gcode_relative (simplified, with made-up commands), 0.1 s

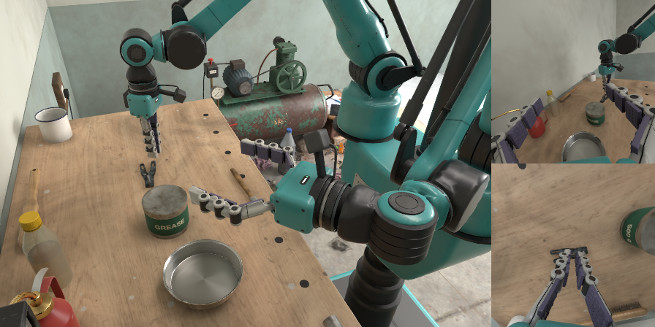R 591 -269 93, 0 0 -100, 50 86 0, 10. L 532 120 291, 61 -79 -7, -79 -62 5, 116. Camera 649 543 619, -28 -76 -59, -94 35 1

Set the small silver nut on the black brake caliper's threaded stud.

T1 G91 G1 X6.0 Y4.3 Z-2.1 A0.0 B0.2 C2.9 S7.9
